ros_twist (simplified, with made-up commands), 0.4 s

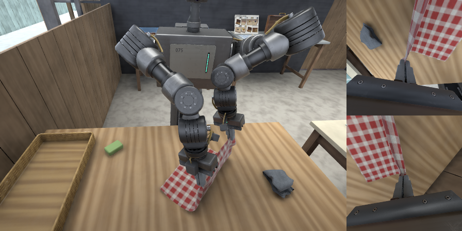R 644 26 165, 15 21 -97, 54 80 26, 2. L 425 174 166, 0 31 -95, -56 -79 -26, 2. Base. Camera 966 -69 683, -79 -1 -61, -4 100 3

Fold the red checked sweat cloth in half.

right_twist: {linear: {x: 0.036, y: 0.053, z: -0.066}, angular: {x: 0.08, y: -0.05, z: 0.00}}
right_gripper: {position: 0.000}
left_twist: {linear: {x: 0.035, y: 0.053, z: -0.066}, angular: {x: 0.08, y: -0.04, z: -0.01}}
left_gripper: {position: 0.000}
cmd_vel: {linear: {x: 0.000, y: 0.000}, angular: {z: 0.000}}
